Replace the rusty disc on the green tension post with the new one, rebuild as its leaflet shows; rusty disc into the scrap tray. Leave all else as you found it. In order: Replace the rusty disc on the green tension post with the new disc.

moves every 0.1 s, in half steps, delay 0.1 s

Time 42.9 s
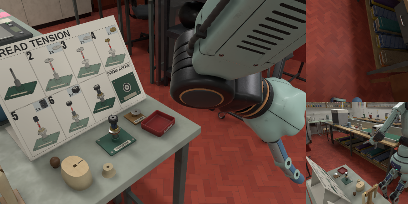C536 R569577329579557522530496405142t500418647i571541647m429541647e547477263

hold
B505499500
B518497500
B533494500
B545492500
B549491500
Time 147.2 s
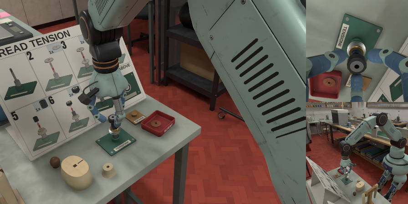C536 R477613384500600500437500578035t500475647i522512647m478512647e516506321

R500500500500390500500
R500500500500390500500
R500500500501390498500
R500500500501390498500
R500500500501390498500
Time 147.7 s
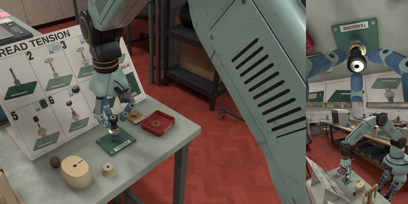C536 R477613384500600500401500484035t500475647i522512647m478512647e516506321

R500500500500388500500
R500500500500388500500
R500500500501392498500
R500500500501390498500
R500500500500390500500
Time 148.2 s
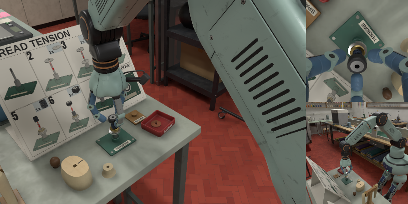C536 R477613384500600500463500407035t500475647i522512647m478512647e516506321

R500500500500396500500
R500500500500436500500
R500500500500478500500
hold
hold
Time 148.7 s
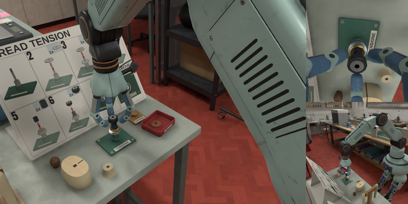C536 R477613384500600500533500406035t500475647i522512647m478512647e516506321

Rt500505500i495497500m505497500
hold
Rt500505500i495497500m505497500
Rt500505500i495497500m505497500
Rt500505500i499500499m505497499
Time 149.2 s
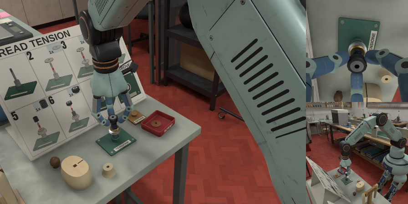C536 R477613384500600500533500406025t500480647i518510647m482510647e516506321

Rt500502499i496498498m503499498
R500500500t500505497i491495496m508496496
Rt500507496i488493494m511494494
R500500500500508500500m510494495
R500498500500546500500
R500498500500588500500i490494495
R500498500500608500500t500508497i489494495m510494495
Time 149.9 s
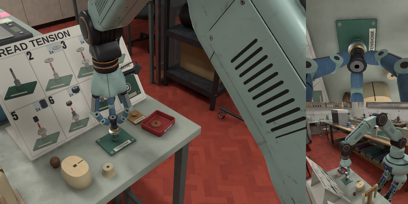C536 R477613384500600500510500400022t500481646i517509647m484509646e516506321

R500498500500610500500t500509496i487493494m512493494
R500498500500608500500t500510496i486492493m513493493
R500498500500610500500t500510495i485492492m513492493
R500498500499610502500
R500498500499610502500
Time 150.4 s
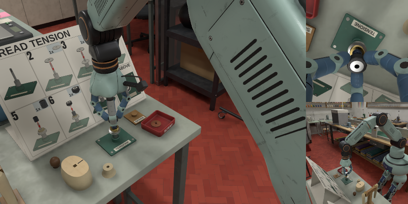C536 R477613384500600500418500442021t500481646i517509647m484509646e516506321

R500498500500608500500
R500498500500610500500
R500498500500610500500
R500498500500612500500
R500498500500612500500
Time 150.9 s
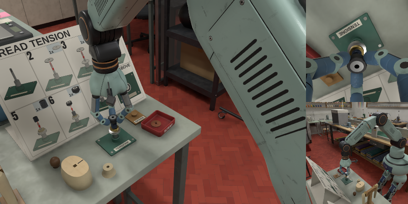C536 R477614384500600500409500541021t500481646i516509647m484509646e516506321

R500498500499608502500
R500498500499610502500
R500498500500610500500
R500498500500612500500
R500498500500610500500
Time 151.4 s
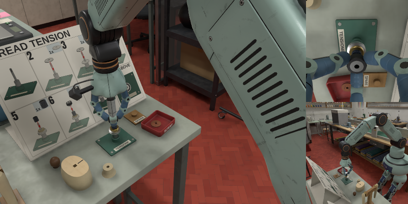C536 R477614384500600500489500599021t500481646i516509646m484509646e516506321

R500498500500612500500
R500498500502610501500
R500498500502610501500
R500498500499612502500
R500498500499608502500
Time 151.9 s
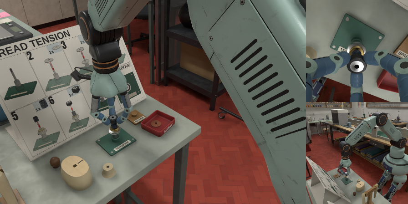C536 R477614384500600500581500559021t500481646i516509646m484509646e516506321

R500496500500610500500
R498496499500612500500i487491493
R500498500500610500500
R500498500500610500500
R500498500500602500500t500508497i489494495m510494495
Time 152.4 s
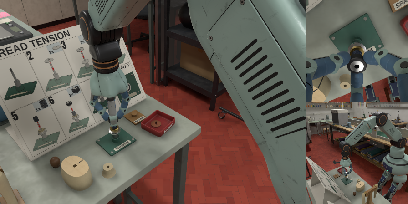C536 R477614384500600500592500460021t500481646i517509647m484509646e516506321

R500496500500564500500t500503499i496498499m503498499
R500496500500524500500t500499500i501501500m499501500
Rt500497500i503502500m497502500
Rt500495499i504502499m496502499
R500500500t500496500
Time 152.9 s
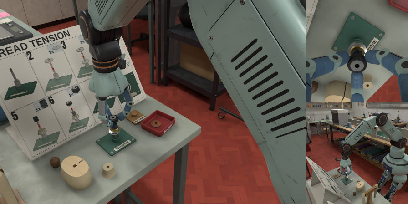C536 R477613384500600500569500428027t500479646i519510647m482510647e516506321

Ri503502500m497502500
hold
R500500500500492500500t500499500
R500500500500454500500m499501500
R500500500500412500500
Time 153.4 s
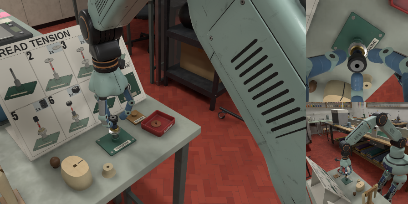C536 R477613384500600500575500433034t500475646i522512647m479512646e516506321

R500500500500396500500
R500500500500390500500
R500500500500390500500
R500500500500392500500
R500500500500390500500
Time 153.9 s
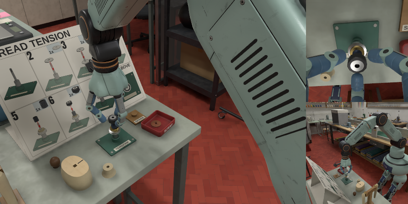C536 R477613384500600500597500526035t500475646i522512647m478513646e516506321

R500500500500390500500
R500500500500392500500
R500500500500392500500
R500500500500390500500
R500500500500392500500
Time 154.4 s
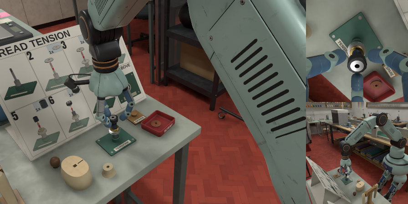C536 R477613384500600500527500596035t500475646i522512647m478513646e516506321

R500500500500392500500
R500500500500398500500
R500500500500436500500
hold
hold
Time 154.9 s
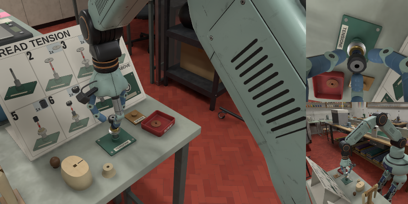C536 R477613384500600500449500586035t500475646i522512647m478513646e516506321

hold
Rt500504500i495498500m504498500
hold
Ri495497500
Rt500504500i495497499m504497500
Rt500504501i495497500
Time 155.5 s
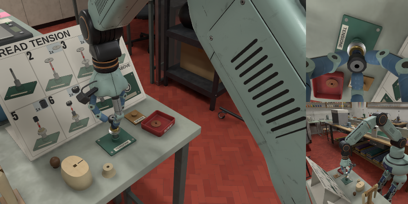C536 R477613384500600500450500586026t500479646i517510647m482511646e516506321

Ri499500500m504497500
Rt500502499i496498498m503498498
Rt500506496i491494494m509495495
Rt500508495i487492493m512493493
Rt500506497i490494495m509495495
R500498500500524500500
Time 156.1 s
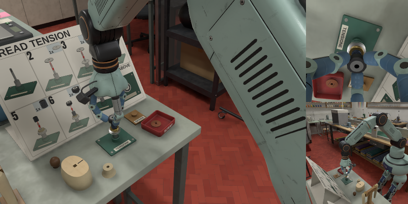C536 R477613384500600499450500586022t500481646i516509646m484510646e516506321

R500498500500568500500m509495496
R500500500500600500500t500507497m509494496
R500500500500608500500i489495495m509493495
R500498500500608500500t500508496i488494494m511492494
R500500500500610500500t500509496i486494493m512492494
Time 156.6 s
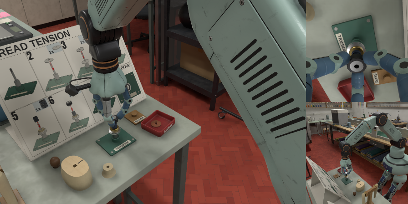C536 R477613384500600500513500599022t500481646i516508646m484510646e516506321

R500500500500610500500
R500498500500612500500
R500498500502610501500
R500500500502610501500
R500500500499610502500
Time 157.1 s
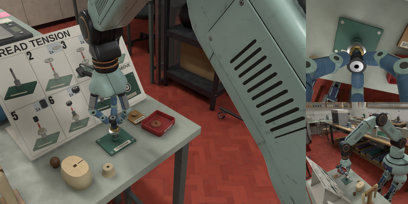C536 R477613385500600500592500540021t500481646i515509646m484510646e516506321

R500500500499612502500
R498498499500588500500
R498496499500542500500
R498494499m511490493
hold
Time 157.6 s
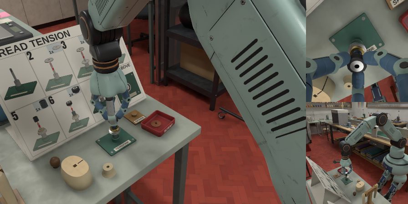C536 R477613384500600500592500461021t500481646i516508646m484511646e516506321

hold
Rt500507497i489496495m508492495
Rt500502499i496499499m503497499
Rt500499500i501501500m499501500
Rt500497500i503501500m497502500
R500498500t500495500i504502499m496502499
Rt500490500i509506499m491504499
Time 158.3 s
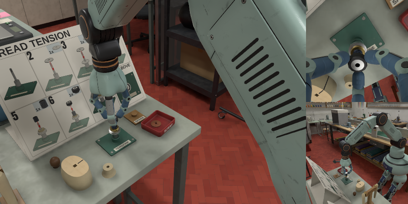C536 R476613384500600500592500461026t500479646i518510647m482513646e516505321

Rt500492501m492503501
Ri505504501
R500498500m498500501
R500482500
R500464500501500503500t500494500i505503500m495502500
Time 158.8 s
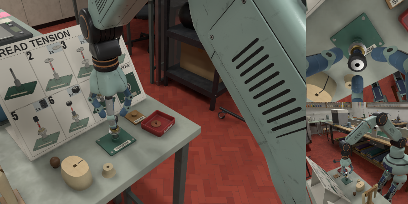C536 R477612384500600500592500461044t500471647i526515647m474515647e516505321

R503456499505500513500t500487500i511506500m489506500
R504454495511500526500m489506500
R508454492512500533500t500492500
R510456491511500535500
R512458488511500535500
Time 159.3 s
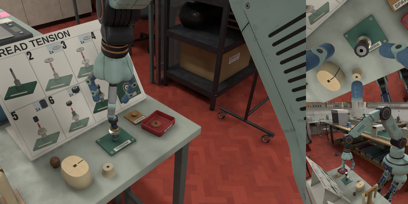C536 R477600384480598508590522462068t500458647i536521647m464521647e523495314

R514460482512500533500
R518462479514500534500
R519466476514500534500
R520470474512500533500
R521472472511500535500
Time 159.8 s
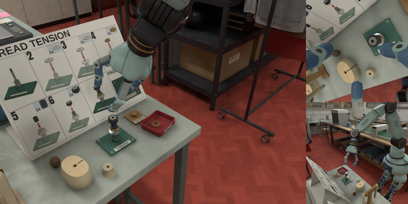C536 R480589378450584519577554466070t500457647i537521647m463522647e535484303

R522472470511498535500
R519470471512498533500
R518472473512500533500
R517476477511500531500
R510486487507500518500
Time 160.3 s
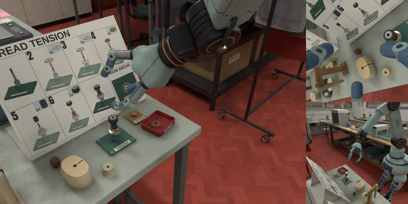C536 R485581371427562528556578474070t500457647i537521647m463522647e542479295

hold
hold
hold
R500498500
hold
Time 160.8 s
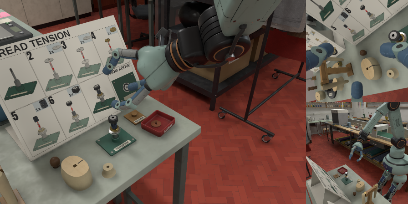C536 R486580370424558529552582476070t500457647i537521647m463522647e543479294

R500500500
hold
hold
hold
hold
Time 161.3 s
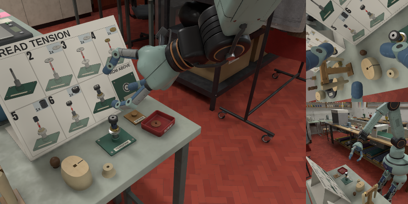C536 R486580370424558529552582476070t500457647i537521647m463522647e543479294

hold
hold
hold
hold
hold
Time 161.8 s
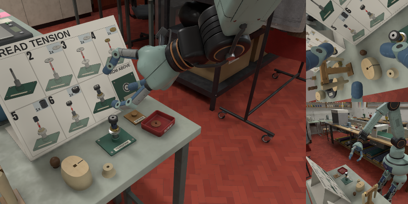C536 R486580370424558529552582476070t500457647i537521647m463522647e543479294

done
